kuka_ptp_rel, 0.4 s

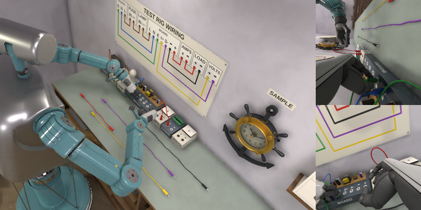R joints 44 56 -60 112 7 -30 129, 556 -168 127, 36 79 -50, 91 -42 0, 13, tips 17 27 107, 17 67 108, 7 43 74. L joints 74 17 -82 64 92 -33 -77, 628 -6 69, 57 -13 -81, 16 99 -5, 0, tips 10 -37 123, 17 -56 126, 7 -45 63. Torso joints 297. Base. Camera -82 -793 1136, 52 44 -73, 74 -65 13

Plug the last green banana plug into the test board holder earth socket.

R: PTP_REL {A1 -0.15, A2 0.11, A3 0.11, A4 0.30, A5 -0.18, A6 -0.15, A7 0.11}
R: GRIP(13.1)
L: PTP_REL {A1 0.87, A2 0.64, A3 -0.02, A4 1.40, A5 -0.68, A6 -0.52, A7 1.62}
L: SET_index({index_x 0.2, index_y 1.4, index_z -1.0})
